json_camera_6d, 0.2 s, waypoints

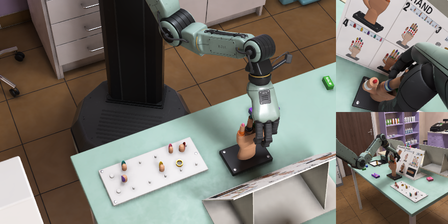R 290 33 1729, -5 47 88, 20 87 -45, 65, tips 18 16 149, 27 78 139, 5 123 146, -16 111 140. Base. Camera 1562, 1 -61 -79
{"arm": {"position": [0.290, 0.033, 1.729], "rotation": [0.979, -0.154, 0.137, 0.200, 0.869, -0.453], "gripper": 0.065, "thumb": [0.018, 0.016, 0.149], "index": [0.027, 0.078, 0.139], "middle": [0.005, 0.123, 0.146], "ring": [-0.016, 0.111, 0.140]}, "base": [0.000, 0.000, 0.000]}

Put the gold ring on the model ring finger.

{"arm": {"position": [0.291, 0.027, 1.720], "rotation": [0.979, -0.154, 0.138, 0.200, 0.869, -0.453], "gripper": 0.065, "thumb": [0.018, 0.016, 0.148], "index": [0.028, 0.078, 0.141], "middle": [0.005, 0.126, 0.147], "ring": [-0.016, 0.113, 0.141]}, "base": [0.000, 0.000, 0.000]}
